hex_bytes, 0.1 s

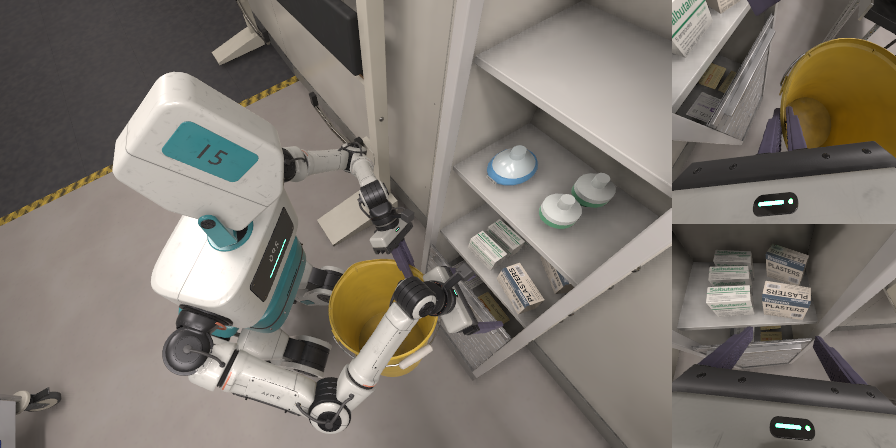R 216 826 264, 65 74 19, 28 0 -96, 113. L 68 911 371, 32 77 -56, -56 -32 -77, 9. Camera 1549, -13 85 52, 99 16 0

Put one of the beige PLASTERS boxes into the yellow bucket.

8008008008008008001E08217D29178B17FB7F3FFE
